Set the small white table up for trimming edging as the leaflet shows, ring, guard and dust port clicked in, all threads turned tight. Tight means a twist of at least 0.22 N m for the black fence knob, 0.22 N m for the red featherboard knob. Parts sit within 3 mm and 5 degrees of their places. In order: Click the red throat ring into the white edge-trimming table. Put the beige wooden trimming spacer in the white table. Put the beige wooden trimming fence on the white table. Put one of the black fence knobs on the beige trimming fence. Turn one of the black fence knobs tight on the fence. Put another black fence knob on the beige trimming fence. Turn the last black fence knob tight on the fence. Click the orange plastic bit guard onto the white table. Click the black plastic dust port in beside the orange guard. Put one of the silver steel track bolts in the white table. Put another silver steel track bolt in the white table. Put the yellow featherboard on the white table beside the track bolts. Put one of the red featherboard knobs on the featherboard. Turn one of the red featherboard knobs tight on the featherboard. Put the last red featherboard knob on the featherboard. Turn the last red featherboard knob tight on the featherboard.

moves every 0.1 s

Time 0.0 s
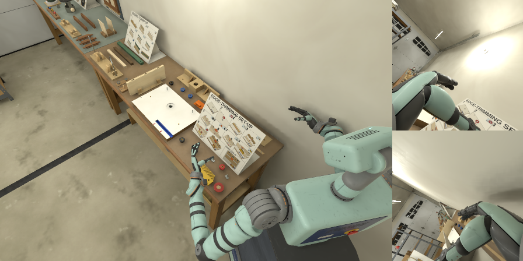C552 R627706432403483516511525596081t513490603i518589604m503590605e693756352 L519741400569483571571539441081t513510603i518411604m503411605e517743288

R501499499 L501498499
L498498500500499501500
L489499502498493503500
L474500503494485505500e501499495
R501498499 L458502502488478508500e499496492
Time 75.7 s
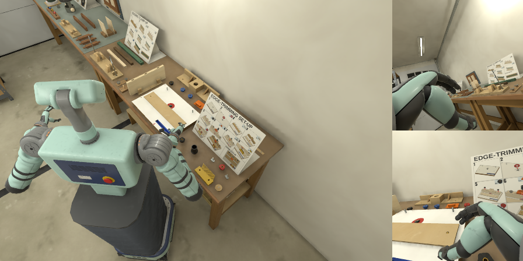C552 R474769462461556573585492551060t513503605i517575605m503576605e504751351 L297754477527561574524571433061t512497604i518424605m504424605e303740358

B514504514
B526507526
R500501506499500499500 B536510537
B545513546
B553516554
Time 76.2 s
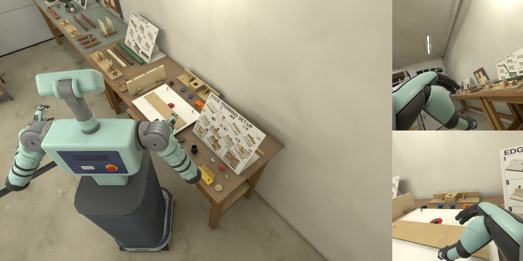C552 R461769484454556569579491560060t513503605i517575605m503576605e501751378 L283754479518561577531571436061t512497604i518424605m504424605e301740363

B558518560
B560519563
B560519563
B557517559
B552515554
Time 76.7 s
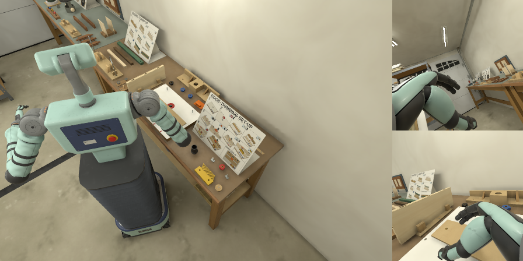C552 R423769526439556556563491577060t513503605i517575605m503576605e488751431 L251754480500562579545570445061t512497604i518424605m504424605e297740370

R501498497 B545514546
B536511536
B525507525
B513503514
hold
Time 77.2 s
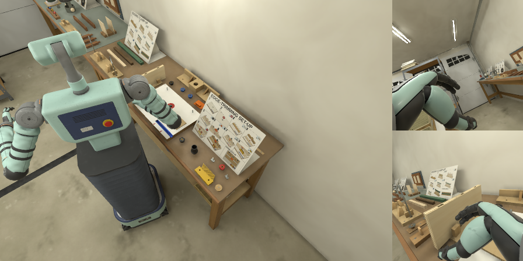C552 R399769544433557548553491584060t513503605i517575605m503576605e476751457 L234755477491562578551570451061t512497604i518424605m504424605e294740373

hold
hold
hold
hold
hold
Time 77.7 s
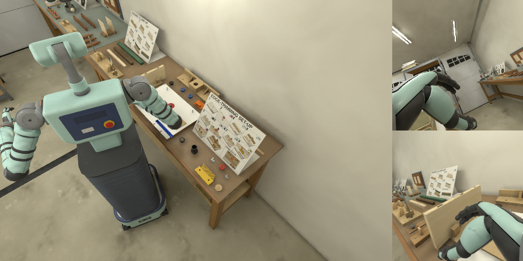C552 R400769543433556548553491584060t513503605i517575605m503576605e476751457 L235754477491561578551571451061t512497604i518424605m504424605e294740373

hold
hold
R503499500
R510499503498501498500
R520499507496502496500
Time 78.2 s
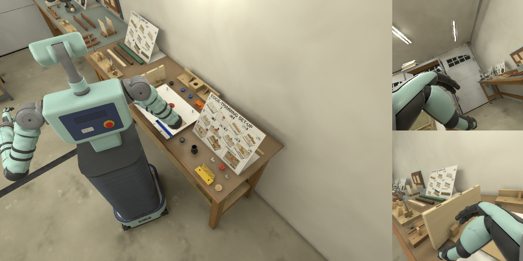C552 R401769543433557548553491584060t513503605i517575605m503576605e477751458 L235754477491561578551571451061t512497604i518424605m504424605e294740373

R530499510494503495500e519487508
R538499512493503494500e525483511
R544499514492504493500e526480511
R547499516491504492500e525478512
R547498516491504491500e524475513
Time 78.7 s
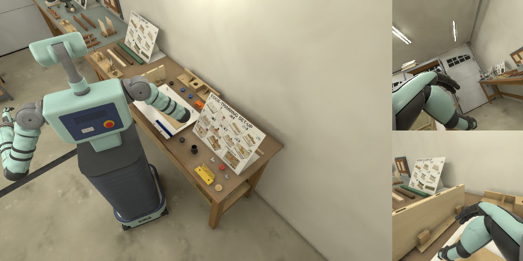C552 R424770550444571543558497582060t513503605i517575605m503576605e490741463 L235754477491561578551571451061t512497604i518424605m504424605e294740373

R547499516491504491500e523474513
R547499516491505491500e522473513
R547499515491505491500e519472513
R547499516491504491500e517472513
R547499516491504491500e515472514
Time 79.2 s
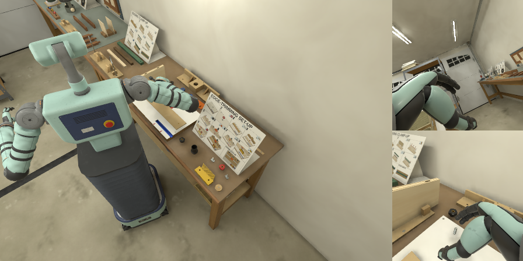C552 R450770558460585533564501577060t513503605i517575605m503576605e502725470 L235754477491561578551571451061t512497604i518424605m504424605e294740373

R546500516491504491500e512474514
R546499517492504491500e509475515
R546499518492504491500e507477515
R546499518492504491500e504480515
R546499517492504491500e501483516
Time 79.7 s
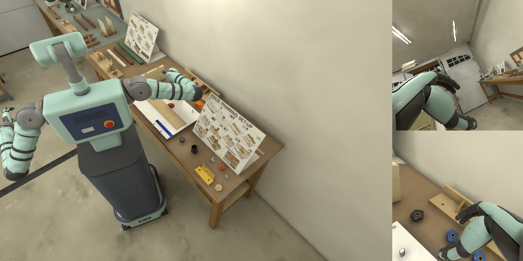C552 R477771567476595520569502572060t513503605i517575605m503576605e506712477 L235754477491561578551571451061t512497604i518424605m504424605e294740373

R546499517492504491500e499487516
R546500517492504490500e497491517
R546500517492504490500
R543500516493503491500
R538500515494503492500
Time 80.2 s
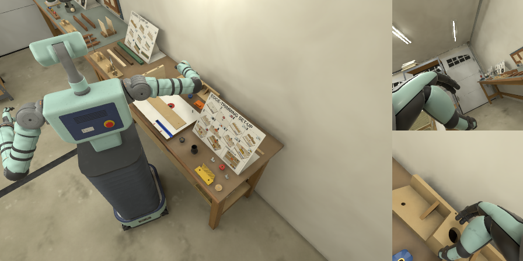C552 R500772575491599507574502567060t513503605i517575605m503576605e505708487 L235754477491561578551571451061t512497604i518424605m504424605e294740373

R531500512495503493500
R523500508496502495500
R512499504498501497500
hold
hold
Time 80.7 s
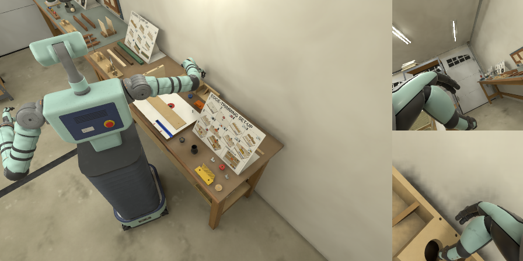C552 R513772579500600500577501564060t513503605i517575605m503576605e502709492 L235754477491561578551571451061t512497604i518424605m504424605e294740373

hold
hold
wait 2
R499498499
hold
hold
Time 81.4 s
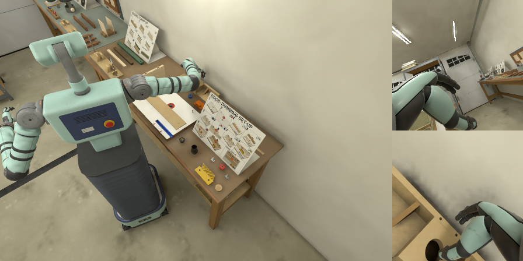C552 R513772579500600500577500564060t513503605i517575605m503576605e502709492 L235754477491561578551571451061t512497604i518424605m504424605e294740373

hold
R502504501
R504510503
R505515503
R505518502
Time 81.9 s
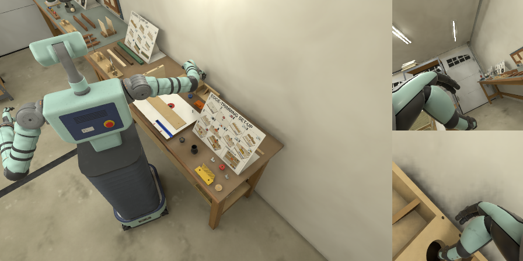C552 R515778580500600500577500564060t513503605i517575605m503576605e500712493 L235754477491561578551571451061t512497604i518424605m504424605e294740373

R502516501
R500513500
R500509499
R500505499
hold
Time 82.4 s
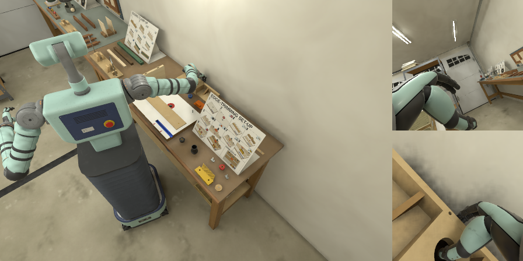C552 R515784581500600500577500564060t513503605i517575605m503576605e497716495 L235754477491561578551571451061t512497604i518424605m504424605e294740373

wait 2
R500499500t500504500i500495500m500495500
hold
Rt500504500i500495500m500495500
Rt500504500i500495500m500495500
Rt500504500i500495500m500495500
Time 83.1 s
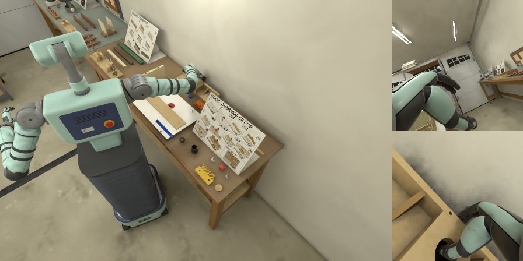C552 R515784581500600500577500564050t513507605i517569605m503570605e497716495 L235754477491561578551571451061t512497604i518424605m504424605e294740373

Rt500504500i500495500m500495500
Rt500504500i501500500m500495500
Rt500504500i500501500m500501500
Rt500504500i500501500m500501500
Rt500504500
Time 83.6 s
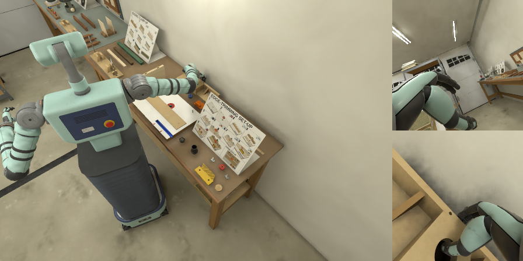C552 R516784581500600500577500564043t513513605i518568605m503568605e497716495 L235754477491561578551571451061t512497604i518424605m504424605e294740373

Rt500501500i500499500m500499500
Rt500509498i500493499m500495499
Rt501518496i500487498m500492498
Rt502524494i499484497m500490498
hold
Rt502524494i499483497m500490498
hold
Ri500484497
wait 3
R499497498
hold
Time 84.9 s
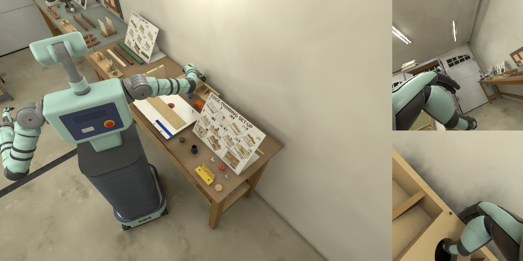C552 R515784581500600500577500564038t513515604i518566605m503566605e497716495 L235754477491561578551571451061t512497604i518424605m504424605e294740373

hold
R500493499
R499487499
R498480498
R497475496
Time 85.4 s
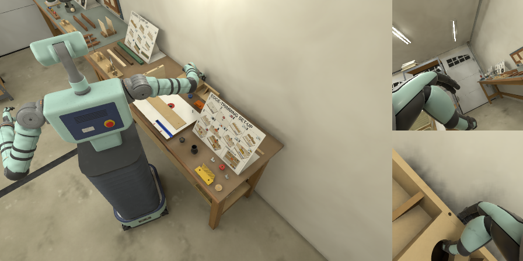C552 R515782581500600500577500564039t513514605i518566605m503566605e498714494 L235754477491561578551571451061t512497604i518424605m504424605e294740373

R495470494
R493468494
R494472495
R495478495
R497485497
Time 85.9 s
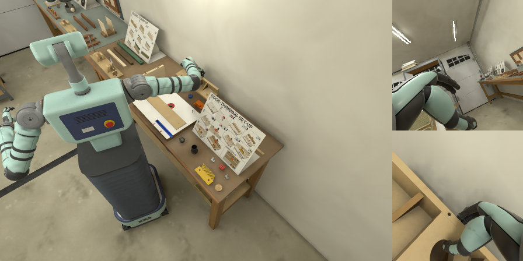C552 R513770578500600500577500564039t513514605i518566605m503566605e503707491 L235754477491561578551571451061t512497604i518424605m504424605e294740373

hold
R499495499
hold
R498495498
R495493496499498501500
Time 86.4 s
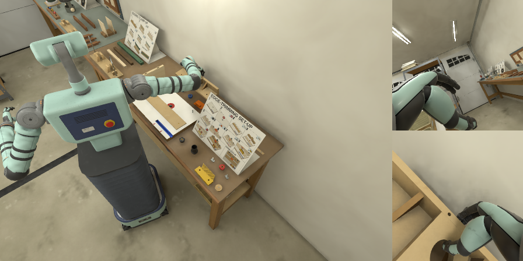C552 R513768578500600500577500564039t513514605i518566605m503566605e504706490 L235754477491561578551571451061t512497604i518424605m504424605e294740373

R492492493499494502500
R487490489498491503500e508486492
R485489487497489503500t500525493m501491498e508483492
R483488485497487504500e508483492
R482488484497486504500e508482490
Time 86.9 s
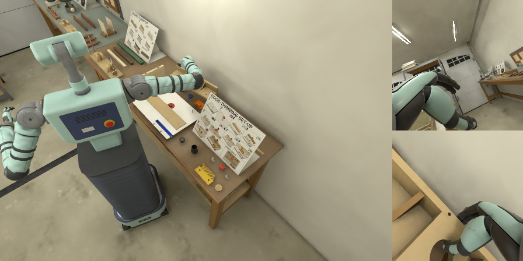C552 R507765574496600496566505575039t513514605i518566605m503566605e507699486 L235754477491561578551571451061t512497604i518424605m504424605e294740373

R481489484497486503500e507484490
R480489484498485502500e506484491
R480490483498485502500e506484489
R481490483499485501500e505483491
R481491483499485501500e504485492
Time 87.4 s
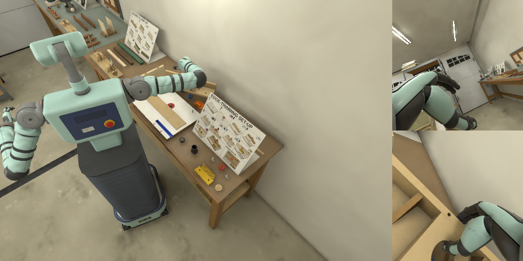C552 R496762565494599492543510590039t512514605i518566605m504566605e511691480 L235754477491561578551571451061t512497604i518424605m504424605e294740373

R481491483499485501500e504487491
R482491483500485500500e504490491
R482492483500485500500e504492491
R484492485499485500500e502492492 Le501501501
R487493488499485501500t503525493e501494494
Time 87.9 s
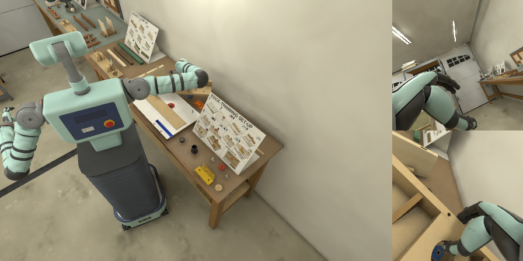C552 R486759556497599490513510599039t512515605i518566605m504566605e512686474 L235754477491561578551571451061t512497604i518424605m504424605e294740374

R490495491499485501500e501497495
R493495493500485500500e501495496
R495496494500486500500
R495496495499486500500
R496496495499485500500
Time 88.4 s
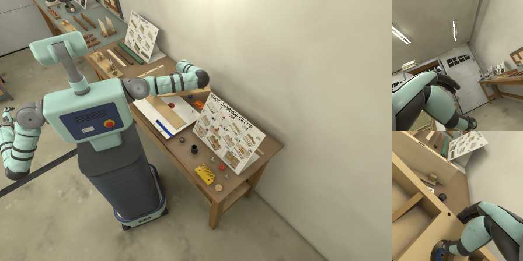C552 R482759553500599490487510599039t513515605i518566605m504566605e513685472 L235754477491561578551571451061t512497604i518424605m504424605e294741374

R496496496500485500500
R496496495500485500500
R495496495499485500500
R496496496499485500500
R496496496500485500500
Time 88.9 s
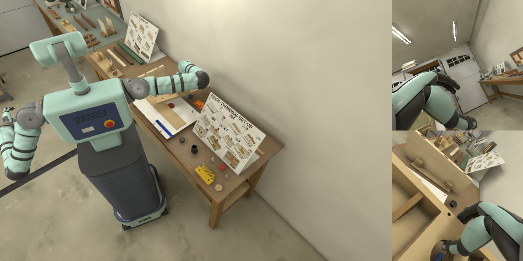C552 R481759550503599490460511591039t513515605i518566605m504566605e513686471 L235754477491561578551571451061t512497604i518424605m504424605e294741374

R496496495500485500500
R495496495500486500500
R495496496500486499500
R496496495499485499500
R496496495499485500500
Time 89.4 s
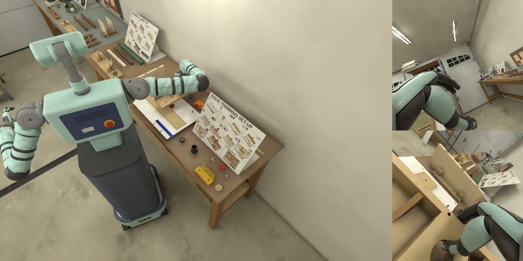C552 R479759548506599491434510574039t513515605i518566605m504566605e513690470 L235754477491561578551571451061t512497604i518424605m504424605e294741374

R496496496500485500500
R496496496500485500500
R496496495499485500500
R496496494499485499500
R495496494500485499500
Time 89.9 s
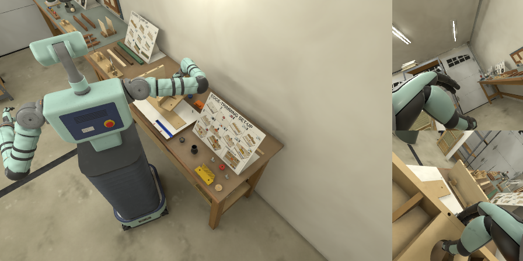C552 R477759546508599493415511552039t513515605i518566605m504566605e512694472 L235754477491561578551571451061t512497604i518424605m504424605e294741374

R495497493500486500500
R495497492500486500500
R495498492500485499500
R495498492500485499500
R495498491500486500500
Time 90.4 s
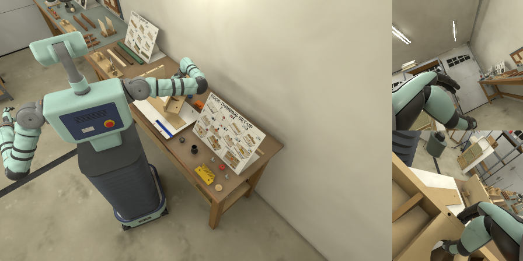C552 R475760542510599496404511526039t513515605i518566605m504566605e512696473 L235754477491561578551571451061t512497604i518424605m504424605e294741374

R495498490499485500500
R495497491499485499500
R495497492500485499500
R494498491500485500500
R495498491500485500500
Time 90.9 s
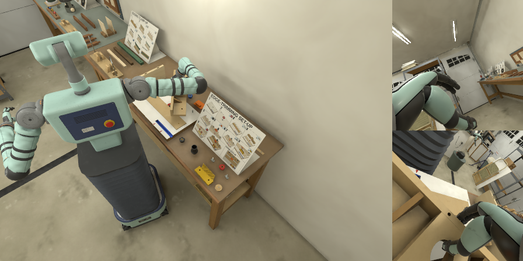C552 R472761538510599499401510497039t513515605i518566605m504566605e511698475 L235754477491561578551571451061t512497604i518424605m504424605e294741374

R495498491500486499500
R495498491500486499500
R495497492500485500500
R496497492500485500500
R496498493500485499500
